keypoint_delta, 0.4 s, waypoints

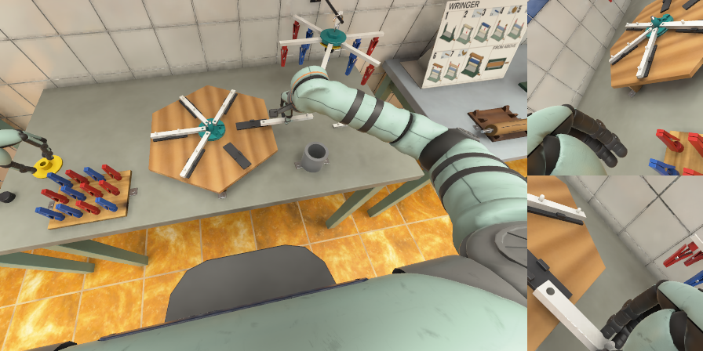R 75 471 453, 0 100 0, -17 0 99, 10, tips 13 27 104, 17 49 106, 3 50 105. L -491 405 248, 0 100 -1, -41 -1 -91, 26, tips 13 -20 105, 18 -58 106, 3 -59 106. Base. Camera 586, 2 88 48, 100 -2 0

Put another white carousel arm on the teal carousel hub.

R405493499500500512503499493t501511497i500491497m500497499 L500500500499500500499500500t500500500i500500500m500500500 B500500500
